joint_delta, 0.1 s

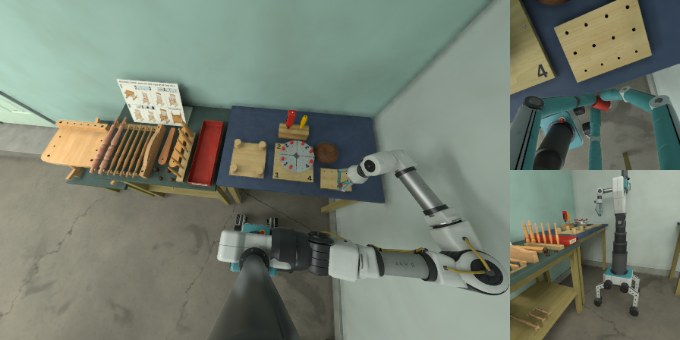R joints 20 103 -19 117 -79 80 -17, 365 -414 993, 4 2 -100, -78 -63 -4, 10, tips 0 -4 198, 12 7 199, -13 8 199. Torso joints 353. Base. Camera 62 -5 1852, 36 4 -93, 11 -99 -1

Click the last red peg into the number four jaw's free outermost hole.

R608556377550538364503490t500504498i481495493m520495493 B500500500
